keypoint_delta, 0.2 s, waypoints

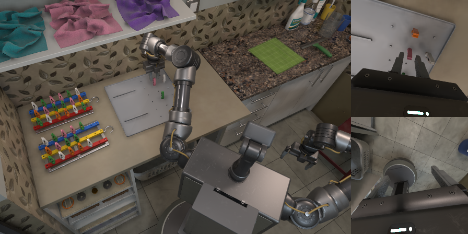R 640 1095 538, 0 100 0, 88 0 -47, 110. L -64 1051 1023, 0 100 0, 89 0 46, 30. Base. Camera 1977, 4 81 58, 100 -6 0

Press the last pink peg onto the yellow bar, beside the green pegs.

R500500501 L500527501 B500500500
